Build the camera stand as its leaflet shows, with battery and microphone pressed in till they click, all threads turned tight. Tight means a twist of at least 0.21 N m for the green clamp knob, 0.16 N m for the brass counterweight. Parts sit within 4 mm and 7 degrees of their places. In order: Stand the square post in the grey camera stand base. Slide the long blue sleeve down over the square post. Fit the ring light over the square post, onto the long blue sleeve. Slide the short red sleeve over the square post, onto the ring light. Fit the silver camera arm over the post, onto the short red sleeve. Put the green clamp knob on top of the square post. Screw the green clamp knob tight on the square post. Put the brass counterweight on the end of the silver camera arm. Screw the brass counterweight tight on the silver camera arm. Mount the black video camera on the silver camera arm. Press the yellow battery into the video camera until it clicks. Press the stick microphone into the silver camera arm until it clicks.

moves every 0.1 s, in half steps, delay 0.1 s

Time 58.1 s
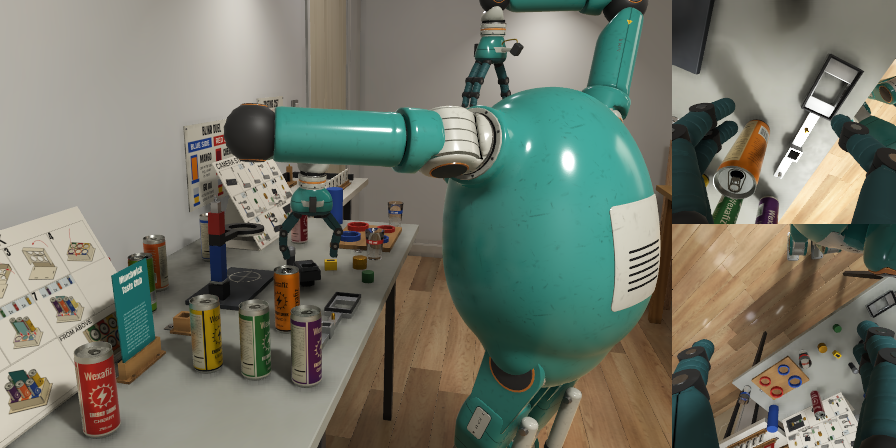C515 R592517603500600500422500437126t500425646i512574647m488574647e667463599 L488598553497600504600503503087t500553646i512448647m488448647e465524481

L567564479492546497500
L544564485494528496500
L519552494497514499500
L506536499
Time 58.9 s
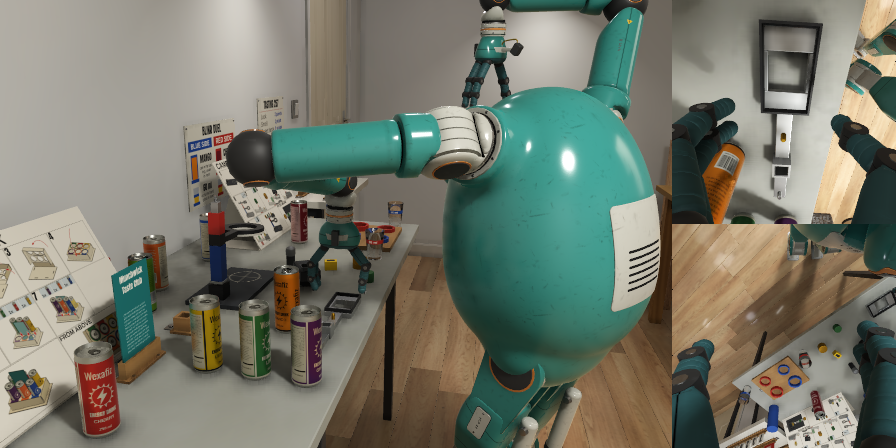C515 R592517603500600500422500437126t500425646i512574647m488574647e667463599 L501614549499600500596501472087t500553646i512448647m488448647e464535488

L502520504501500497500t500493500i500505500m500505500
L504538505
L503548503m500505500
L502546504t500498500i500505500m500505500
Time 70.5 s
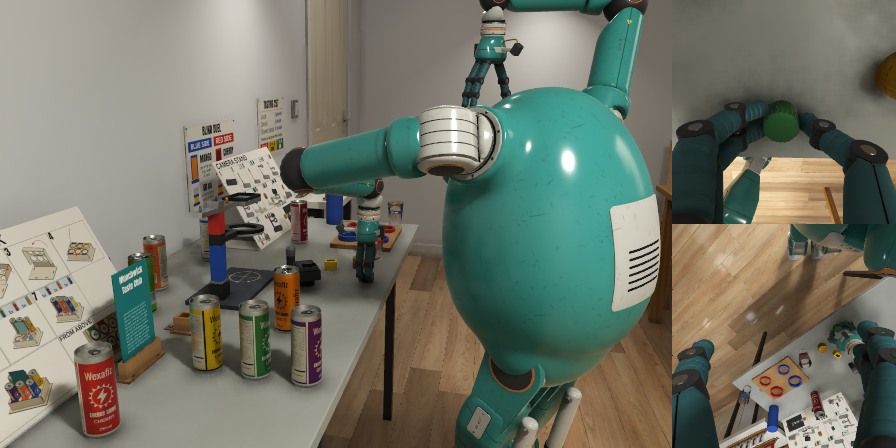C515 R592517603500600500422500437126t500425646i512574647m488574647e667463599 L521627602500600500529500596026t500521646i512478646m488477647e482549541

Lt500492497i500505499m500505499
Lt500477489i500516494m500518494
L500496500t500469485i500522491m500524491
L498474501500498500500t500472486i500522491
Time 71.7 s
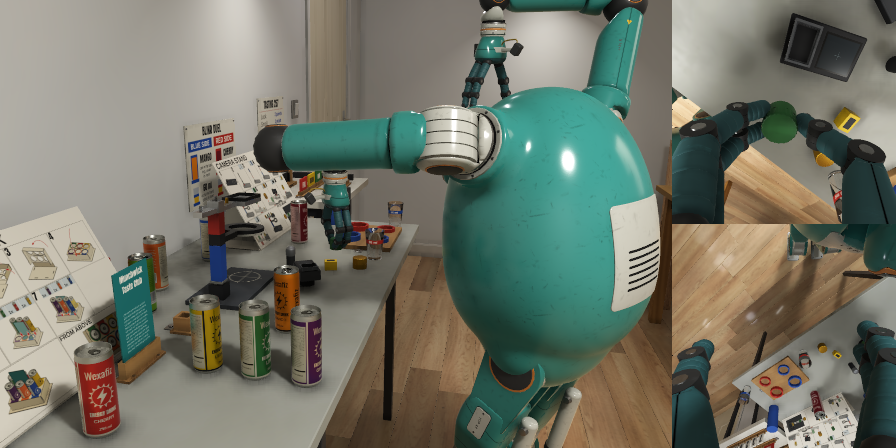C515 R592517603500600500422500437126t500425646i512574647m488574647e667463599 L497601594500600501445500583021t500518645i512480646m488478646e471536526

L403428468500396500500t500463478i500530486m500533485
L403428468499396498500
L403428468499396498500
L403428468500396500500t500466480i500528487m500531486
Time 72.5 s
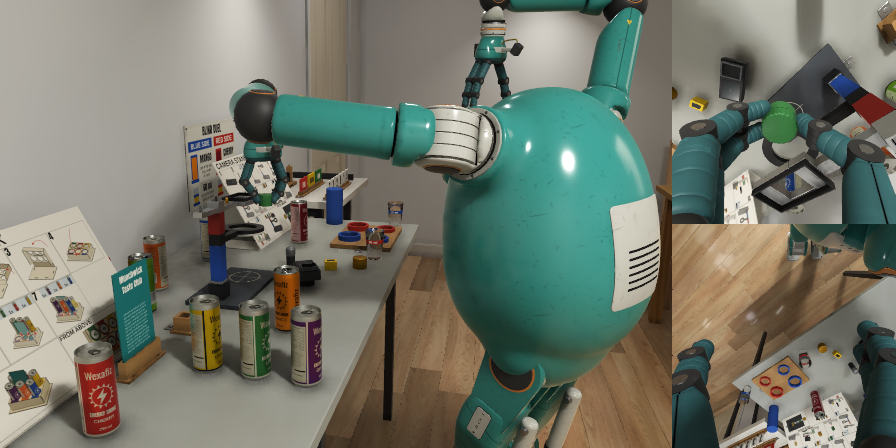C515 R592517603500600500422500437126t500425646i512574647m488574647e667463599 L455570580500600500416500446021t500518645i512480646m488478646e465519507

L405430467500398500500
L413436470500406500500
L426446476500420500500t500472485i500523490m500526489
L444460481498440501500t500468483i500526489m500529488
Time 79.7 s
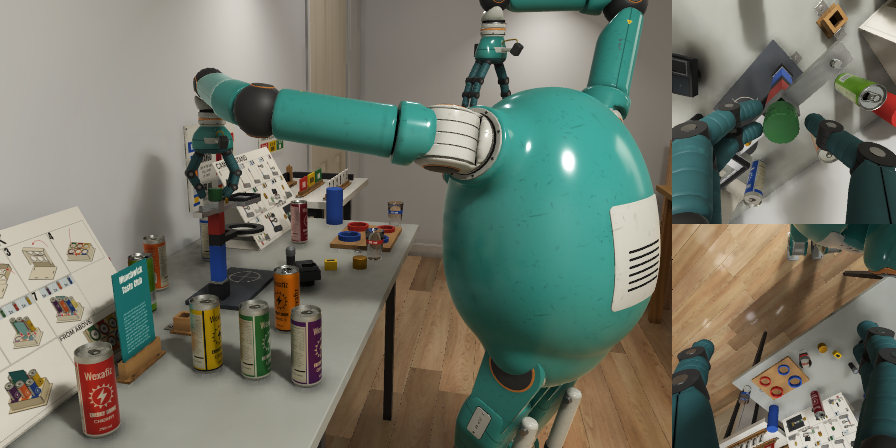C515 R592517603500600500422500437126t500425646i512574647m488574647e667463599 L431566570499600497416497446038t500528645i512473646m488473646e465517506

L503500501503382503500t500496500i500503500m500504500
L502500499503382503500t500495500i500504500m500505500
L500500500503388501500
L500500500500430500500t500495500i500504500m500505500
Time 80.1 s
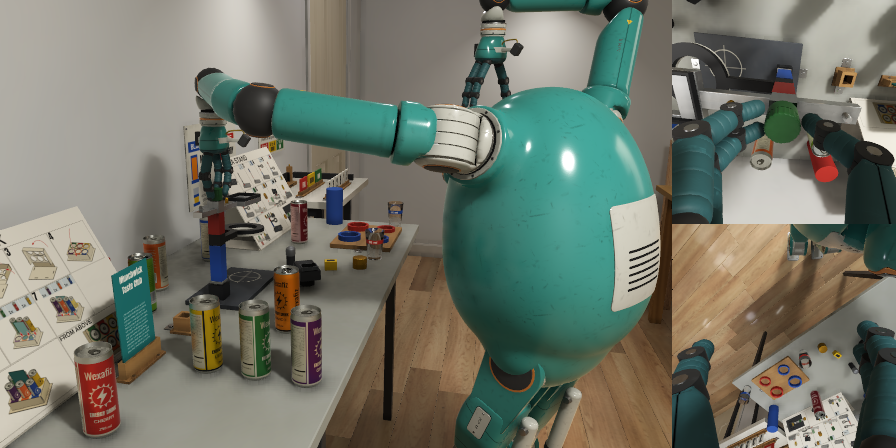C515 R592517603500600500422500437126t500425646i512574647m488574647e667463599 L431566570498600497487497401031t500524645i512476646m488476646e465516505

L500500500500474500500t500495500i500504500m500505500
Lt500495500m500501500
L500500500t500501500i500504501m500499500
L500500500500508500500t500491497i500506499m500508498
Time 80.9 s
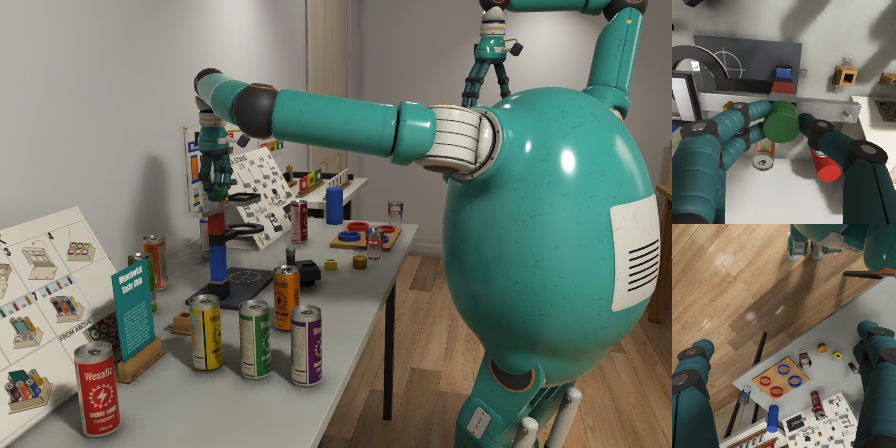C515 R591517603500600500422500437126t500425646i512574647m488574647e667463599 L431566570499600497464497407022t500519645i512481646m488480646e465517505

L500498500499620498500t500471485i500522491m500525490e500494500
L500498500499618498500t500470484
L500498500497618497500t500469484i500523490m500526489
L501498502497620497500i500524490
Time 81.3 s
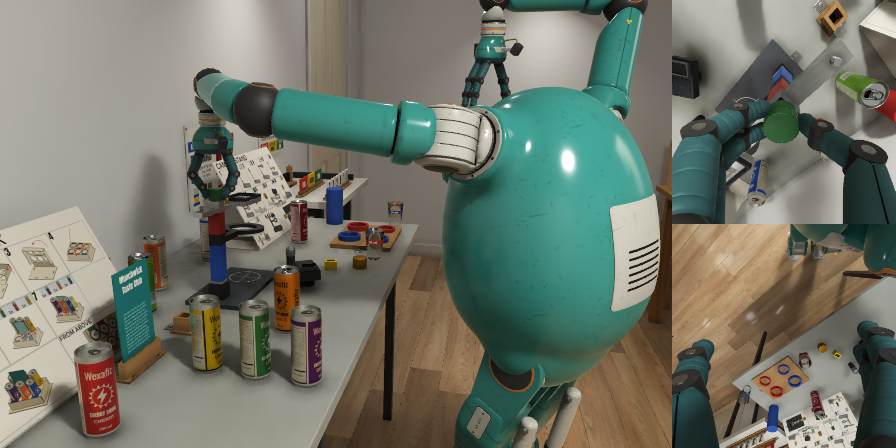C515 R592517603500600500422500437126t500425646i512574647m488574647e667463599 L431566570499600497405498468022t500519645i512481646m488480646e466516505

L499498503499620498500t500468483i500524489m500527488
L499498503499620498500t500468482i500525489m500528488
L500498500497620499500t500467482
L500498500497618499500t500467481i500526488m500529487
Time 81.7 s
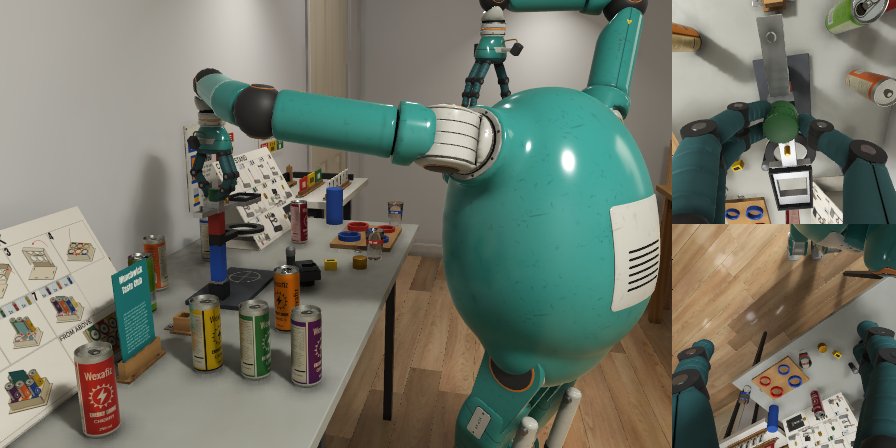C515 R592517603500600500422500437126t500425646i512574647m488574647e667463599 L431566570499600497415500553021t500519645i512481646m488480646e466517506

L500498500497618497500t500466481i500527488
L501498502497620497500t500465480i500527487m500530486
L503498501499620498500t500465479i500528487
L502498499499620498500t500464479m500531486
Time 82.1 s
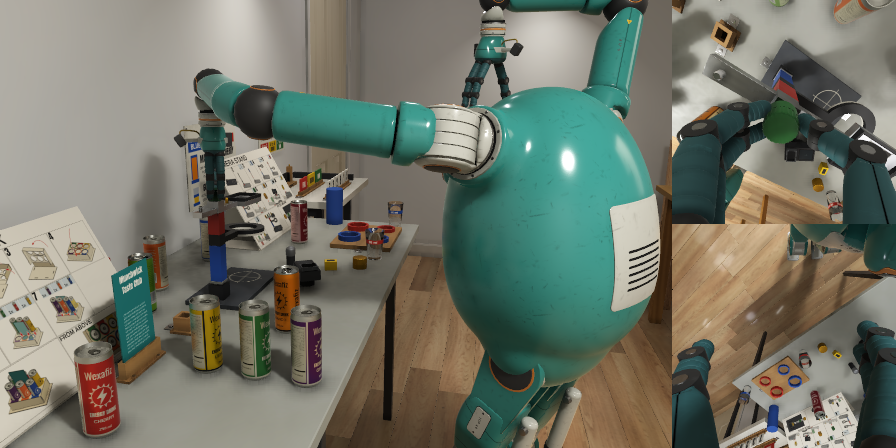C515 R592517603500600500422500437126t500425646i512574647m488574647e667463599 L431566571499600497486503599021t500519645i512481646m488480646e466518507

L502498499499618498500t500464478i500529486m500532485
L502498499497618497500t500463478
L502498499497620499500
L502498499499620498500
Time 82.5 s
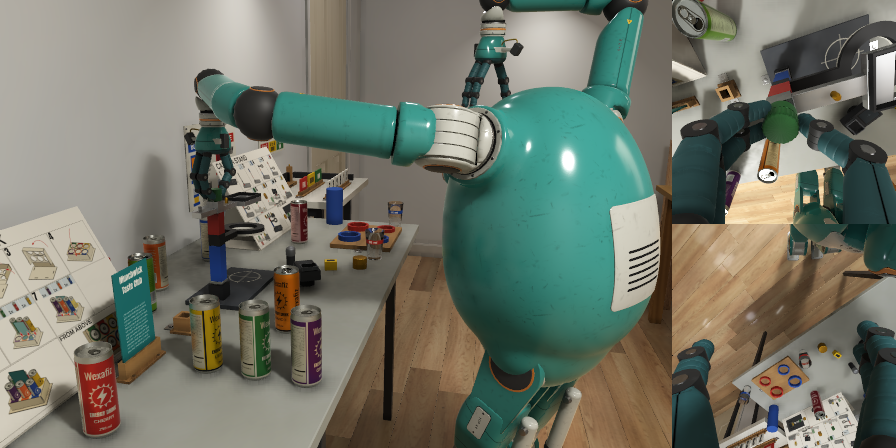C515 R592517603500600500422500437126t500425646i512574647m488574647e667463599 L431566570499600497567503574021t500519644i512481646m488480646e465518506

L502498499498620496500
L502498499498620496500
L500498500499618498500
L499498498499618498500t500471485i500523490m500525490
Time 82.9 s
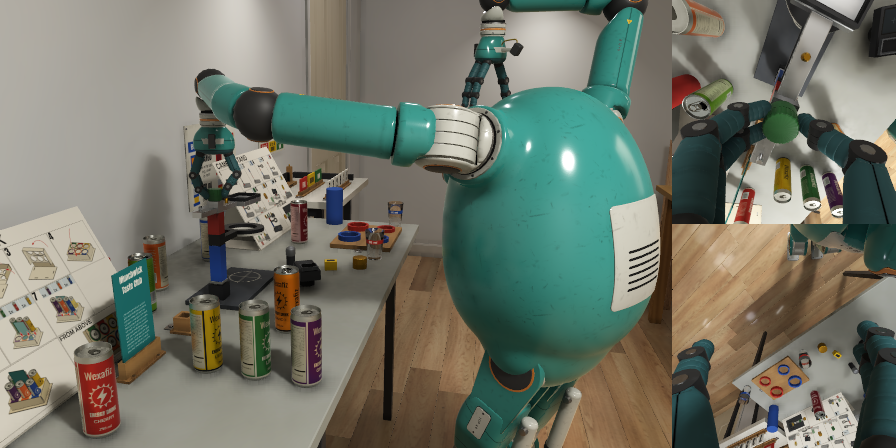C515 R592517603500600500422500437126t500425646i512574647m488574647e667463599 L431566570499600497600501495021t500519644i512481646m488480646e465518506

L501498497497620499500t500490496i500508497m500509497
L501498497497612499500t500501500i500499500m500499500
L500498500499572498500t500502500i500498500m500498500
L500500500499520498500t500503500i500497500m500497500
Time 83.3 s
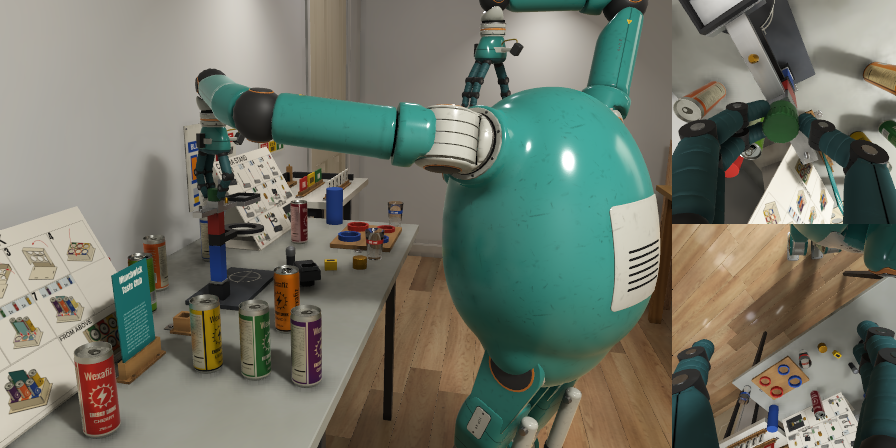C515 R592517603500600500422500437126t500425646i512574647m488574647e667463599 L431566570498600497565499424025t500521645i512479646m488478647e465519506

L500500500500456500500t500503500i500497500m500496500
L501500502501406502500t500506500i500495500m500495500e501492497
L501500502502386504500i500496500m500497500
L501500502502382504500
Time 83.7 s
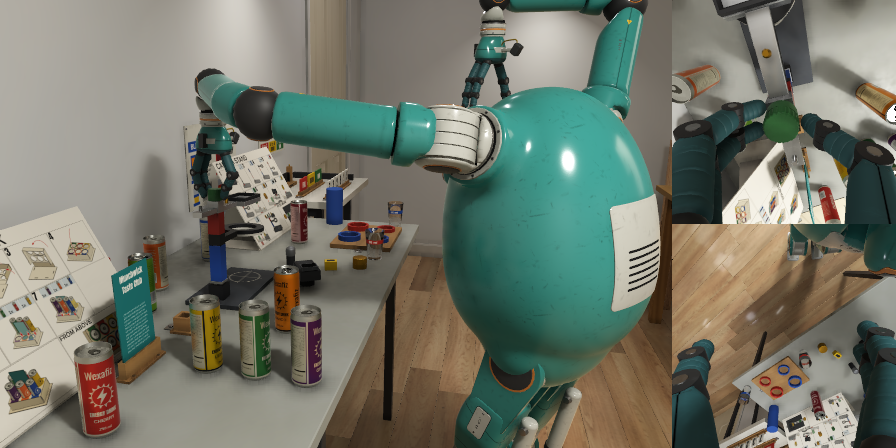C515 R592517603500600500422500437126t500425646i512574647m488574647e667463599 L431566570499600497590500456034t500526645i512475646m488474647e465518506

L498498501503380503500
L498500501503380503500
L498500501502382504500
L498500501501382502500
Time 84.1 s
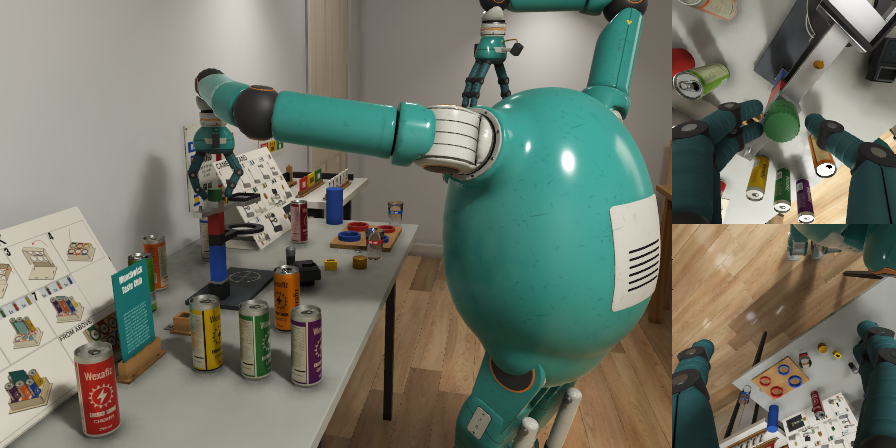C515 R592517603500600500422500437126t500425646i512574647m488574647e667463599 L431566570499600497591502541038t500528645i512473646m488473647e465518506

L500500500503380501500
L500500500503380503500
L499500498502382504500
L497500499501382502500
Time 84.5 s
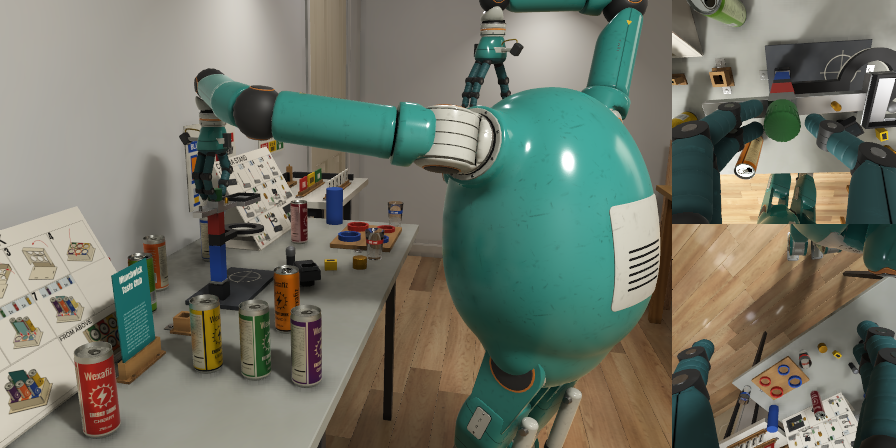C515 R592517603500600500422500437126t500425646i512574647m488574647e667463599 L431566571499600497527503596038t500528645i512473646m488473647e465518506

L497500499501380502500
L500500500502380504500
L500500500502382504500
L499500498502382504500
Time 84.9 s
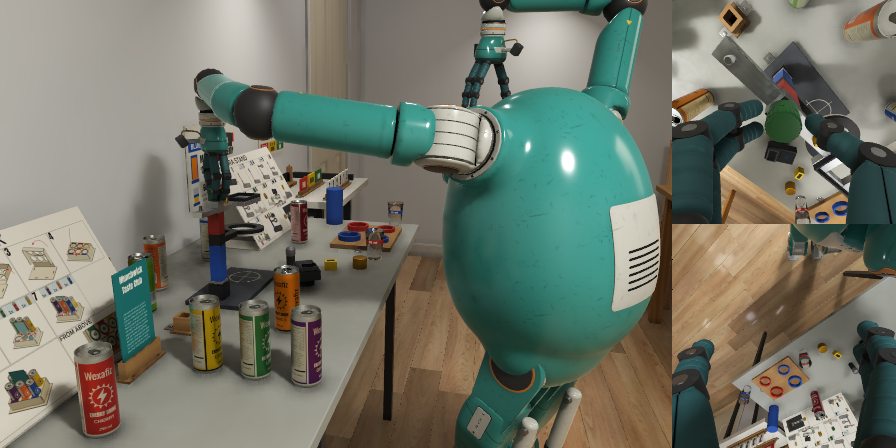C515 R592517603500600500422500437126t500425646i512574647m488574647e667463599 L431566570499600497443502582038t500528645i512473646m488473647e465518506

L499500498503380503500
L499498498503382503500
L501500497503382501500e500492500
L502500499501380502500
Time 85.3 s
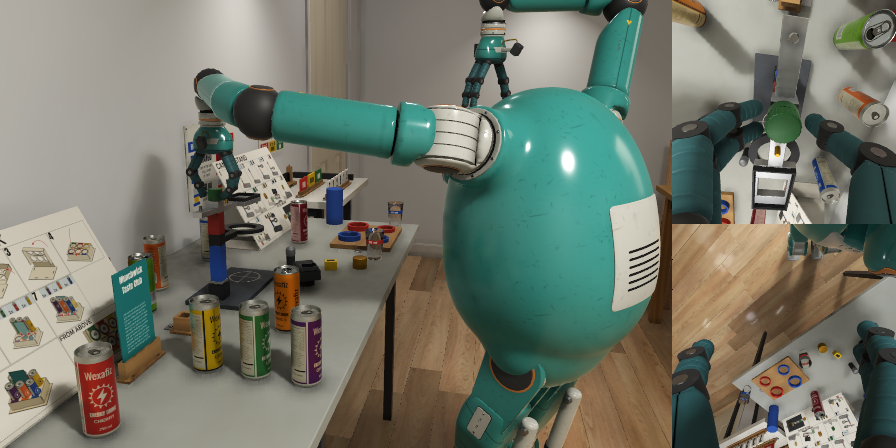C515 R592517603500600500422500437126t500425646i512574647m488574647e667463599 L431566570498600497400499510038t500528645i512473646m488473647e465518506

L500498500502380504500
L502500499502382504500
L502500499503382503500
L502500499503380501500t500497500i500504500m500504500
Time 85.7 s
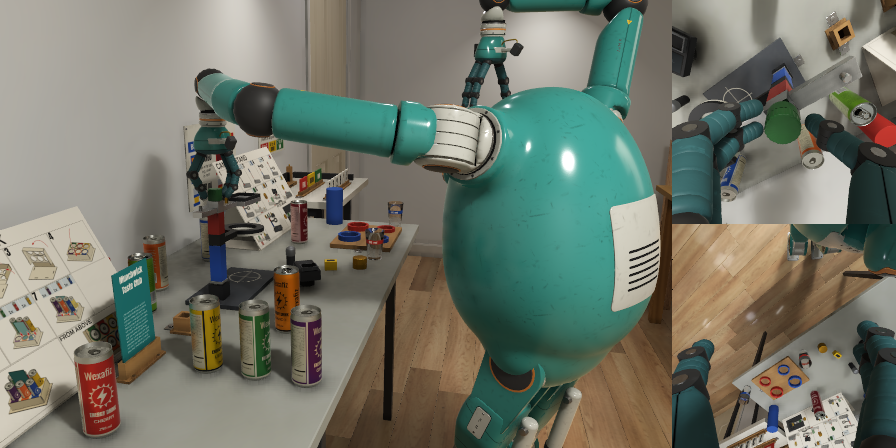C515 R592517603500600500422500437126t500425646i512574647m488574647e667463599 L431566570498600497429496430038t500528645i512473646m488473647e465516505

L500500500503380501500t500496500m500505500
L501500502501390502500i500504500m500505500
L501498502501430502500t500496500i500504500m500505500
L502498499501474502500t500496500i500504500m500505500
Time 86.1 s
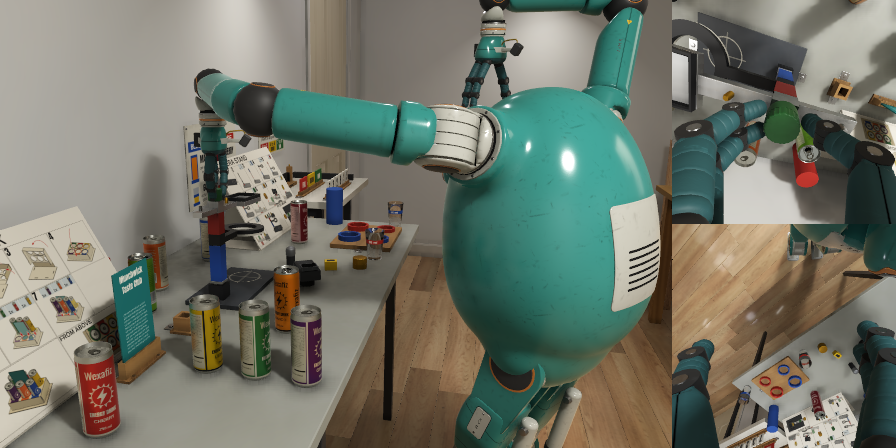C515 R592517603500600500422500437126t500425646i512574647m488574647e667463599 L431566570499600497502497400030t500524645i512477646m488478647e466516506

Lt500496501i500504500m500505500
L499500498t500501500i500504500m500500499
L500500500500508500500t500499500i500501500m500502499
L498502501499548498500t500484494i500511496m500514495
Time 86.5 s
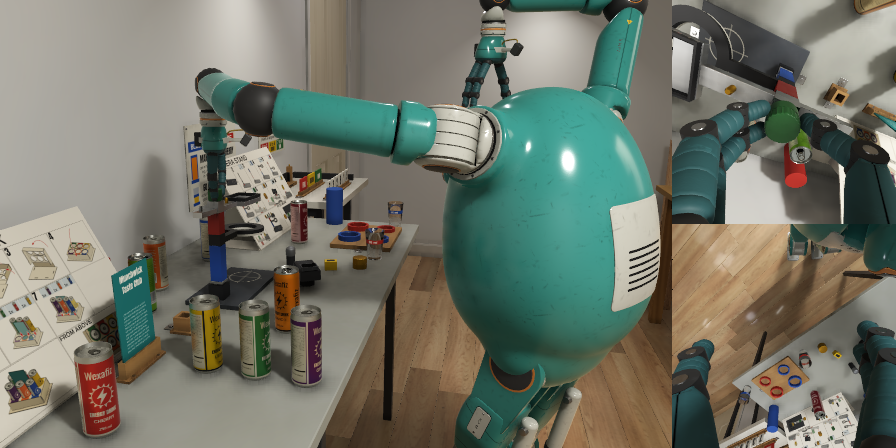C515 R592517603500600500422500437126t500425646i512574647m488574647e667463599 L431566570498600497507497400027t500523646i512480647m488478647e465516505

L497500499498592496500t500469485i500522491m500525490
L497500499498614496500t500461476i500530485m500532484
L500500500499620498500m500532485
L500498500499620498500t500464478i500530486
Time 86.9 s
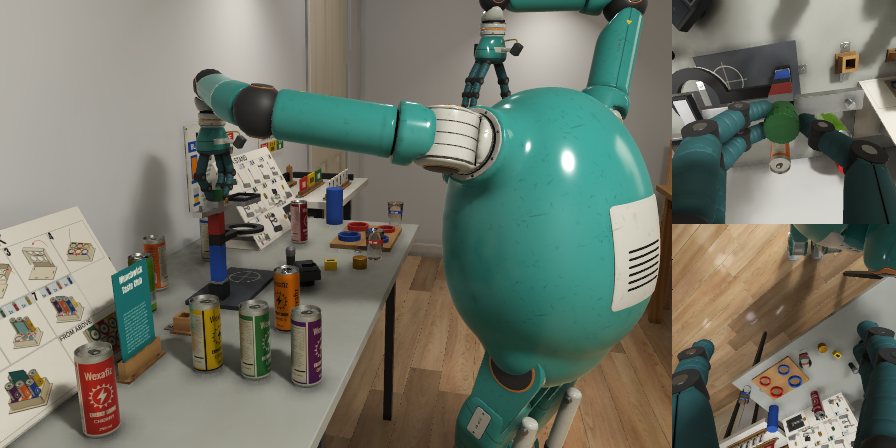C515 R592517603500600500422500437126t500425646i512574647m488574647e667463599 L431567570499600497444497417021t500519644i512481646m488481646e465517505

L500498500497620499500m500532485
L499498503497620499500
L499498503497620497500
L501498502498618496500
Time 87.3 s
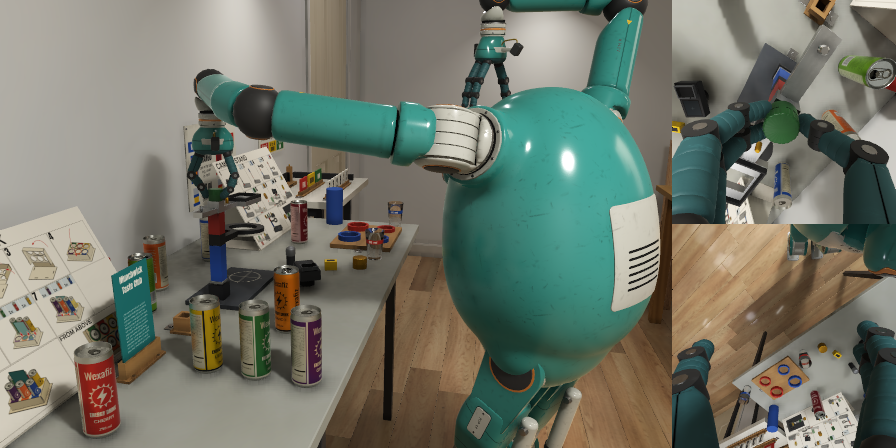C515 R592517603500600500422500437126t500425646i512574647m488574647e667463599 L431567570499600497400498491021t500519644i512481646m488481646e465517505

L501498502499618498500
L500498500499620498500
L500498500497620499500
L501498502497620499500
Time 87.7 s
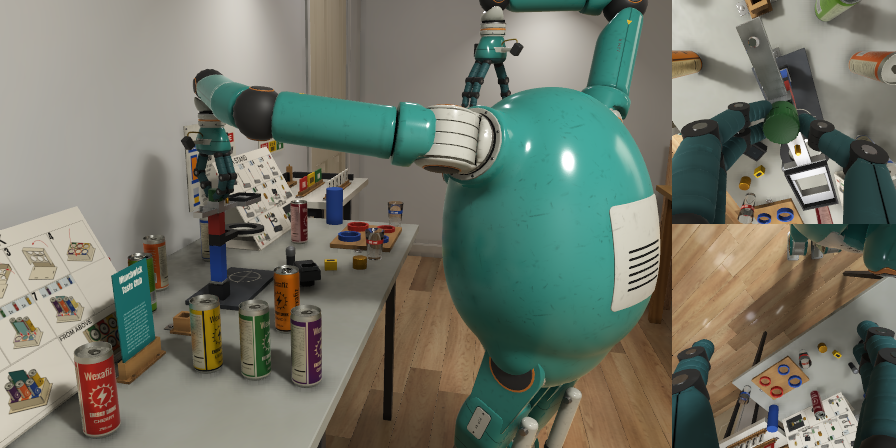C515 R592517603500600500422500437126t500425646i512574647m488574647e667463599 L431567570499600497429501570021t500519644i512481646m488481646e465518506

L501498502499618498500
L502498499499618498500e499494498
L502498499499620498500
L502498499497620499500
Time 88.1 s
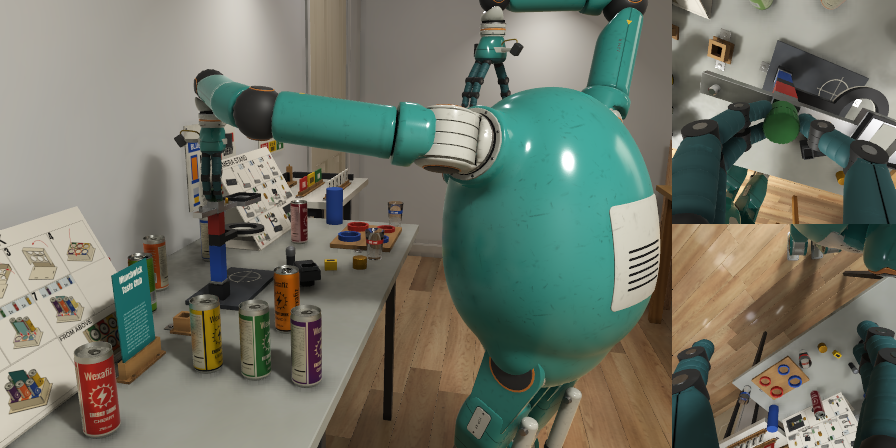C515 R592517603500600500422500437126t500425646i512574647m488574647e667463599 L431567570499600497508503600021t500519644i512482646m488481646e465518506

L500498500497620497500
L502498499498620496500
L502498499498620496500
L502498499499618498500
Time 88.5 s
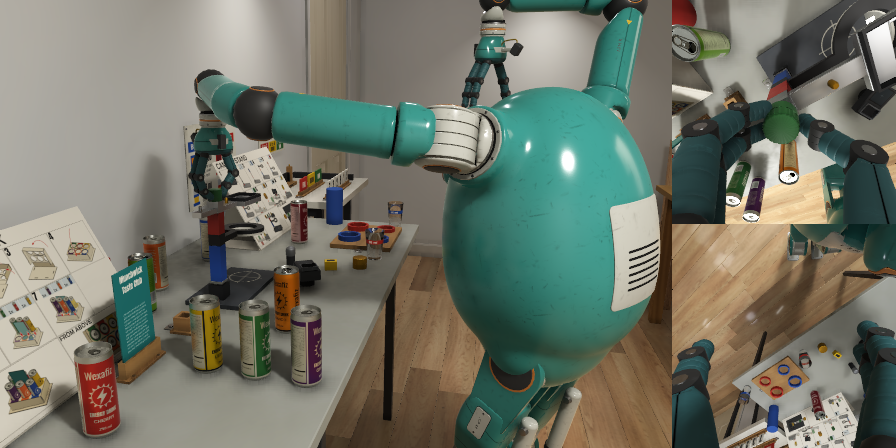C515 R592517603500600500422500437126t500425646i512574647m488574647e667463599 L431567570499600497582503557021t500519644i512481646m488481646e465518506

L502498499499618498500
L502498499498620496500
L501498497498620496500t500472486i500524490m500525490
L499498498498620496500t500490496i500508497m500509497
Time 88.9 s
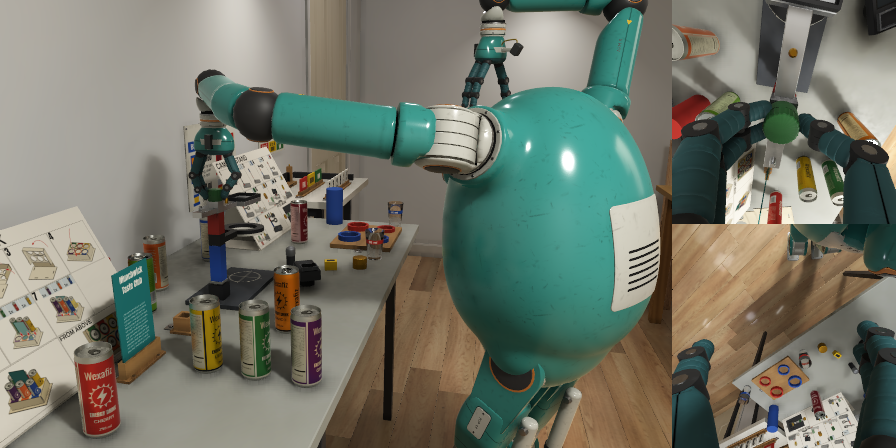C515 R592517603500600500422500437126t500425646i512574647m488574647e667463599 L431567570499600497596500473021t500519644i512481646m488481646e465518506

L499498498497610499500t500501500i500499500m500499500
L500498500497570499500t500502500i500498500m500498500
L502500499500520500500t500502500i500497500m500497500
L500500500502458499500t500503500i500497500m500497500
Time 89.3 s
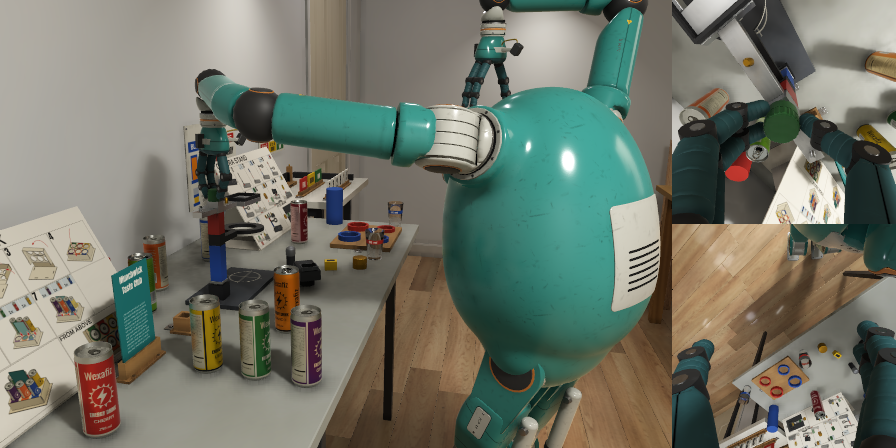C515 R592517603500600500422500437126t500425646i512574647m488574647e667463599 L431567570498600497562498421026t500522645i512479646m488478647e465519506

L500500500503408501500t500505500i500494500m500495500
L501500502501384502500t500505501
L501500502502382504500i500497500
L499500503502382504500e500492500
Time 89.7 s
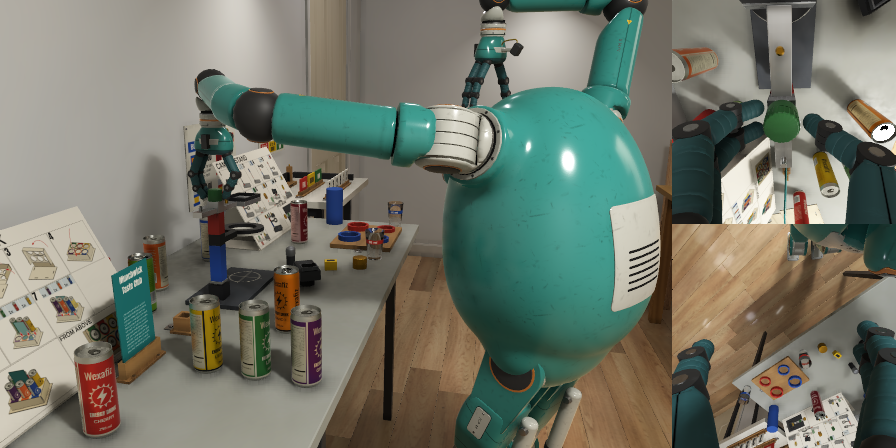C515 R592517603500600500422500437126t500425646i512574647m488574647e667463599 L431567570499600497597500476036t500527645i512474646m488474647e465519506

L498500501502380504500
L500498500503380501500
L498498501503382503500
L498500501502382504500
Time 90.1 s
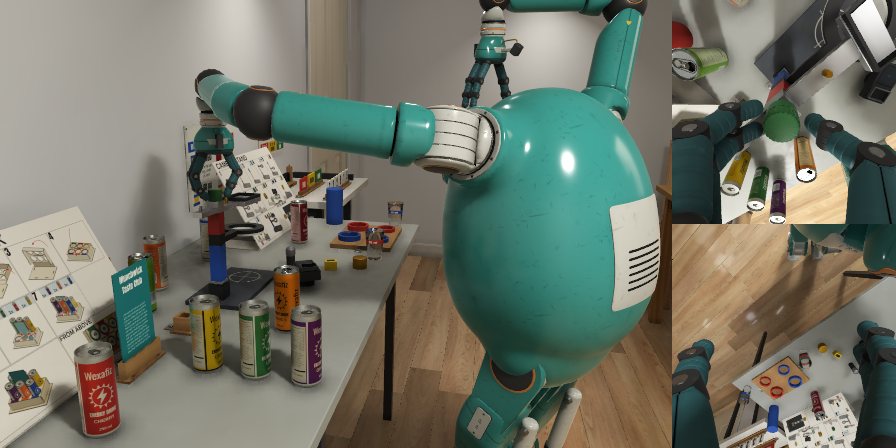C515 R592517603500600500422500437126t500425646i512574647m488574647e667463599 L431566571499600497581502559038t500528645i512473646m488473647e465518506

L498502501501380502500
L500500500503380503500
L499500498502382504500
L499498498501382502500
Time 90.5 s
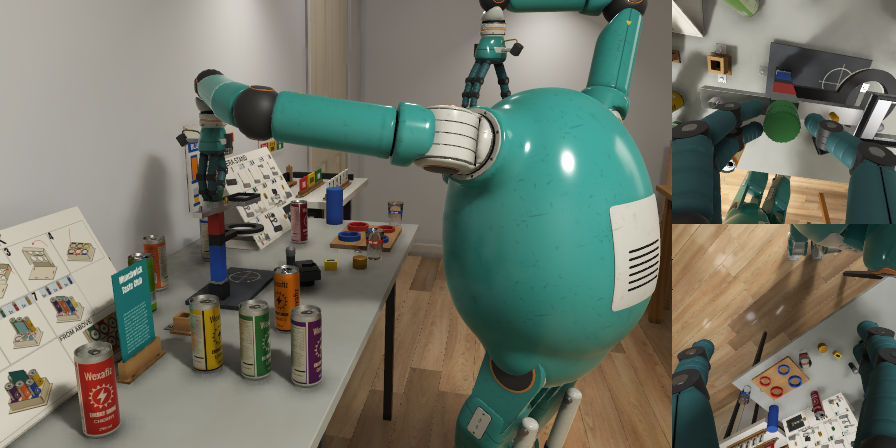C515 R592517603500600500422500437126t500425646i512574647m488574647e667463599 L431567571498600497506503600038t500528645i512473646m488473647e465518506

L497500499503380501500
L500500500502380504500
L499500498502382504500
L499498498502382504500
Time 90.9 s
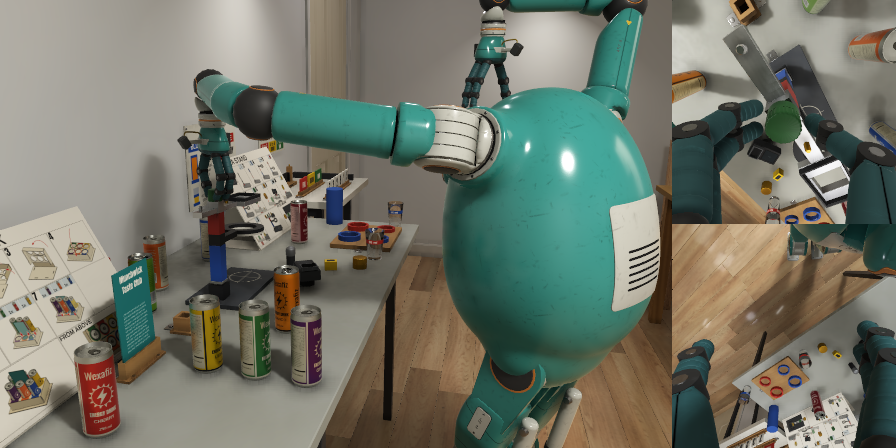C515 R592517603500600500422500437126t500425646i512574647m488574647e667463599 L431567570499600497427501569038t500528645i512473646m488473647e465518506

L499500498503380503500
L502500499503380501500
L502500499503382501500
L500500500501382502500e504490498
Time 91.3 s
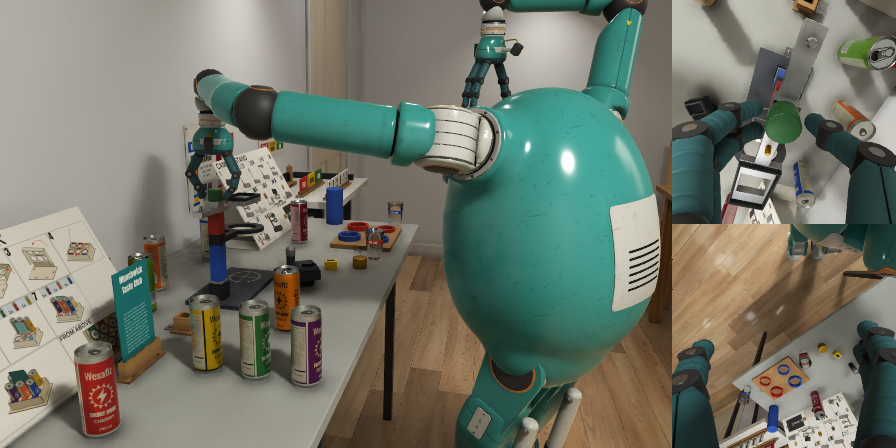C515 R592517603500600500422500437126t500425646i512574647m488574647e667463599 L431567570499600497401499488038t500528645i512473646m488473647e465518506

L500500500502380504500
L502498499502380504500
L502502499501382502500t500496500i500504500m500504500
L502500499503382501500t500495500m500505500
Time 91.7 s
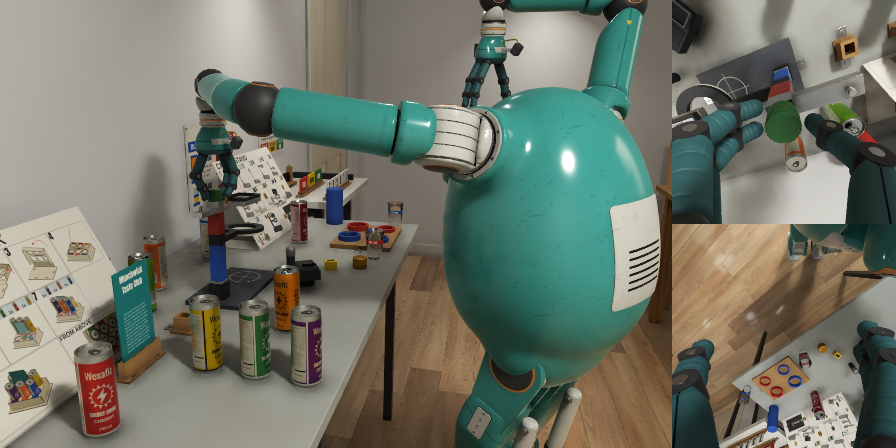C515 R592517603500600500422500437126t500425646i512574647m488574647e667463599 L431567570498600497446497416037t500528645i512473646m488473647e465516505

L502500499503388503500t500495500i500504500m500505500
L500500500501428502500t500495500i500504500m500505500
L500500500t500495500i500504500m500505500
L500500500500496500500t500498500i500504500m500501500
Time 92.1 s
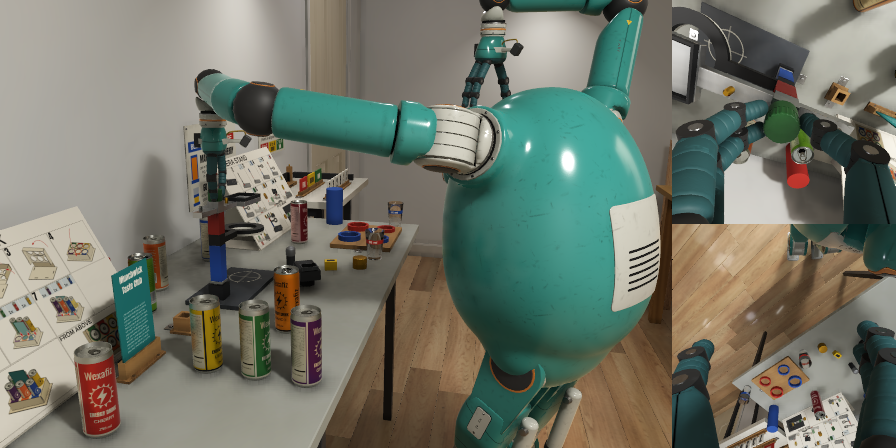C515 R592517603500600500422500437126t500425646i512574647m488574647e667463599 L431567570499600497507497400027t500522646i512478646m488478647e465516505

Lt500500499i500501501
L500500500t500484494i500511497m500513496
L500500500500508500500t500471487i500521492m500523491
L500500500499548498500t500474488i500519492m500521492
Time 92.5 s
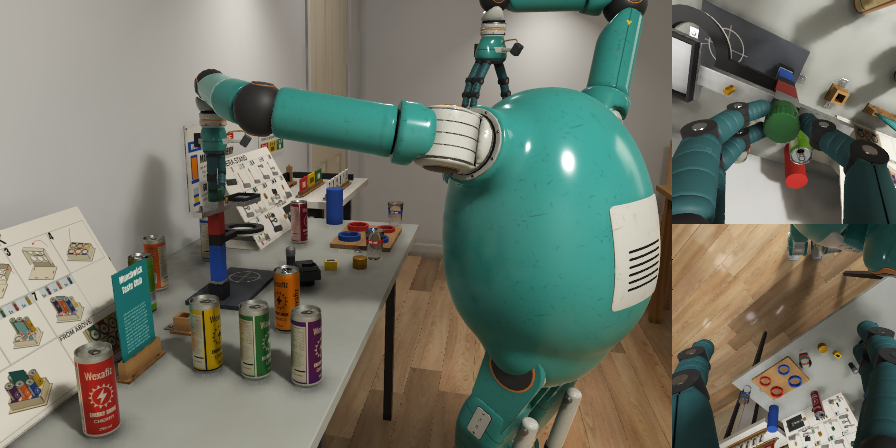C515 R592517603500600500422500437126t500425646i512574647m488574647e667463599 L431567570499600497506497400023t500520645i512480647m488480647e465516505

L500500500499592498500t500472486i500522491m500523491
L500498500499614498500
L498498501497620497500t500471485i500523490m500524490
L498498501497620497500
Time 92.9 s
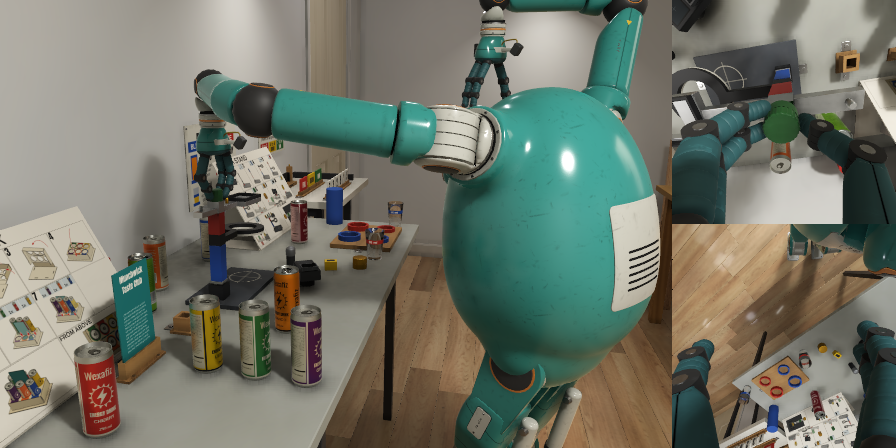C515 R592517603500600500422500437126t500425646i512574647m488574647e667463599 L431567570499600498444497417022t500519645i512481646m488480647e465516505

L498498501497620499500t500468482i500526488m500527488
L498498501499618498500t500464478i500529486m500530486
L500498500499618498500t500463477i500530485m500531485
L501498502497620499500t500467482i500526488m500527488
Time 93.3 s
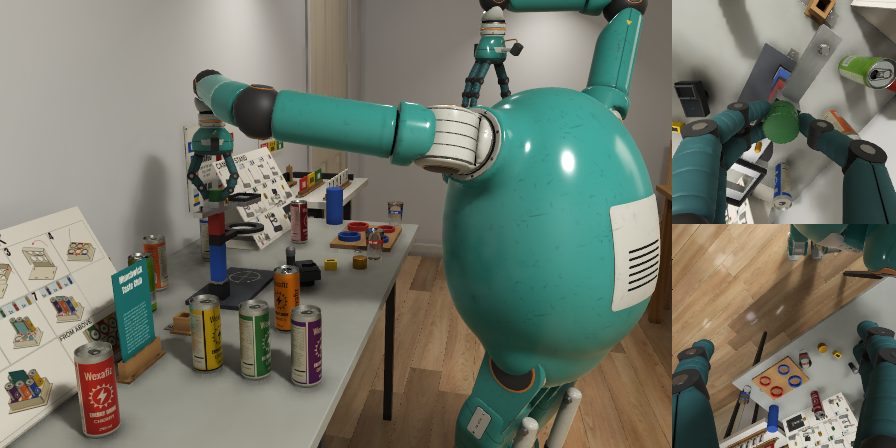C515 R592517603500600500422500437126t500425646i512574647m488574647e667463599 L431567570499600497400499490021t500519645i512481646m488480646e465517506

L500498500497620499500t500470484i500524489m500525489
L499498503497620499500t500467481i500527487m500528487
L498498501499618498500
L500498500499618498500t500470484i500524489m500525489
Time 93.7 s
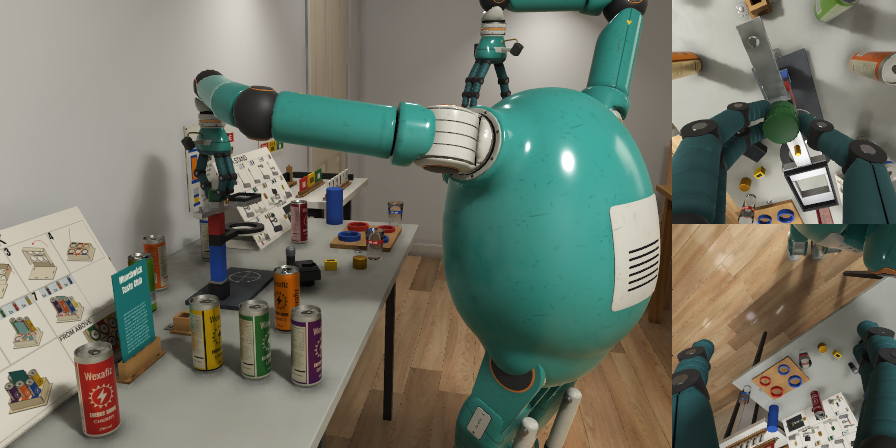C515 R592517603500600500422500437126t500425646i512574647m488574647e667463599 L431567570499600497429501571021t500519645i512481646m488481646e465518506

L502498499497620499500t500473487i500521491m500522491
L503498501497620499500
L503498501498620496500
L503498501498618496500
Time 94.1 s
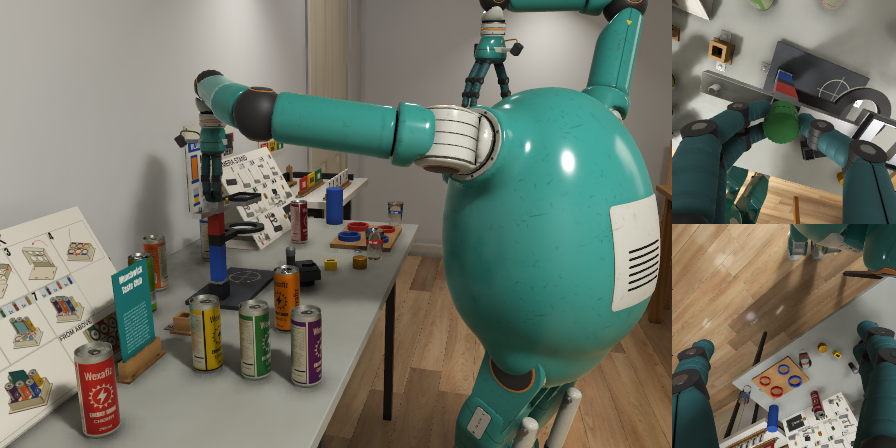C515 R592517603500600500422500437126t500425646i512574647m488574647e667463599 L431567570499600497509503600021t500519645i512481646m488480646e465518506

L502498499499618498500
L502498499499620498500
L502498499498620496500
L502498499498620496500
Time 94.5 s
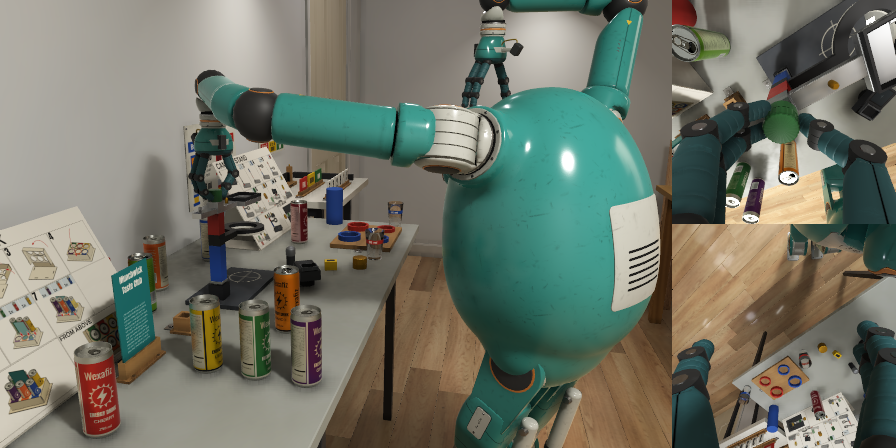C515 R592517603500600500422500437126t500425646i512574647m488574647e667463599 L431567570499600497582503557021t500519645i512481646m488480646e465519506

L500498500499618498500e501492497
L499498498499618498500
L501498497497620497500t500479491i500517494m500517494
L501498497497620497500t500493497i500506498m500506498
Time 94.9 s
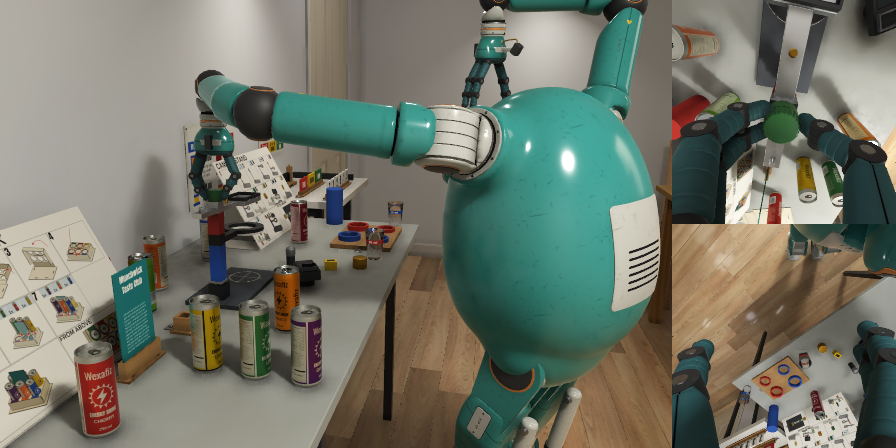C515 R592517603500600500422500437126t500425646i512574647m488574647e667463599 L431567570499600497596500474021t500519645i512481646m488480646e465518506

L499498498499610498500t500501500i500499500m500499500
L499500498499570498500t500502500i500498500m500498500
L500500500500520500500t500503500i500497500m500497500
L501500502501456502500t500503500i500497500m500496500
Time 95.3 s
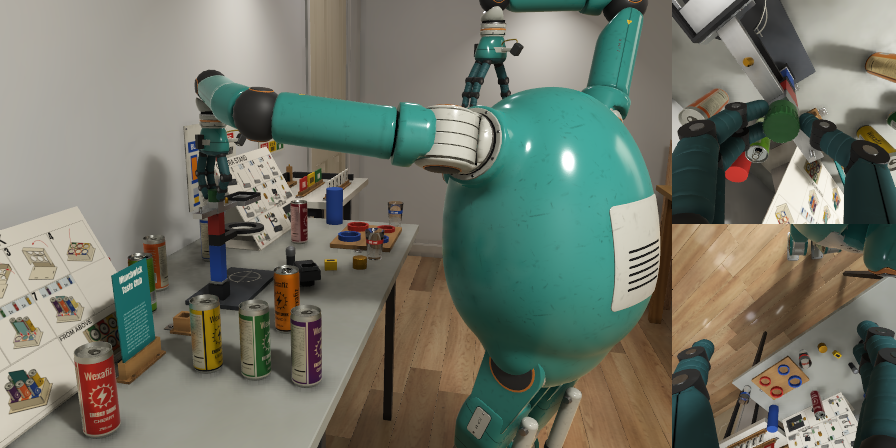C515 R592517603500600500422500437126t500425646i512574647m488574647e667463599 L431567570499600497562499422027t500522645i512478647m488478647e465518505

L501500502501406502500t500506500i500495500m500494500
L501500502501384502500i500496500m500496500
L500500500503380503500t500503500
L500500500503378503500
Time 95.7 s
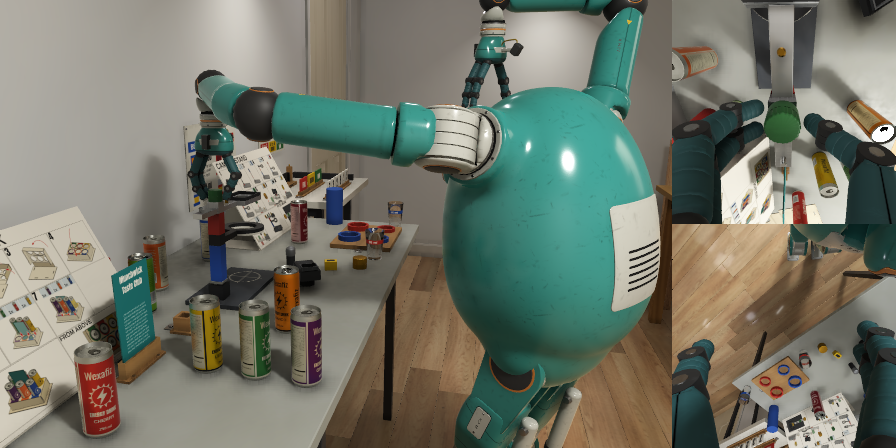C515 R592517603500600500422500437126t500425646i512574647m488574647e667463599 L431567570499600497597501477037t500528645i512474647m488473647e465518506

L498500501503378501500
L499500503501378502500
L499498503502380504500
L500498500502380504500
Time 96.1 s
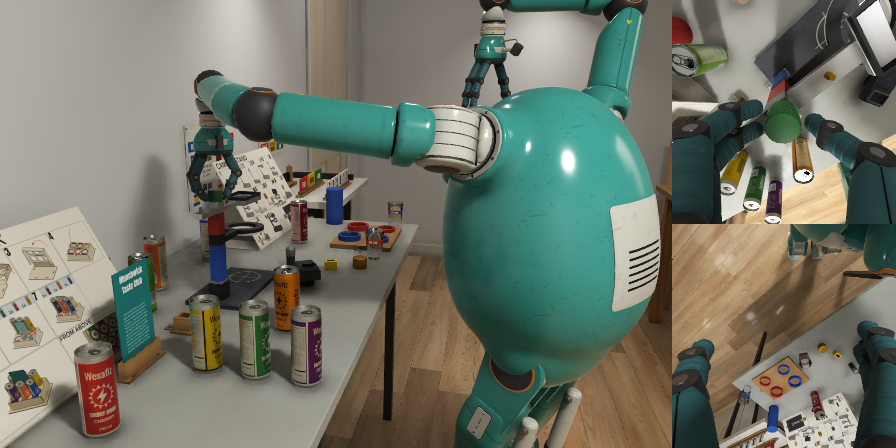C515 R592517603500600500422500437126t500425646i512574647m488574647e667463599 L431567571499600497579503562038t500528645i512473647m488473647e465518506

L499500498502380504500
L497500499503378503500
L498500501503378503500
L500500500503378501500e500492500
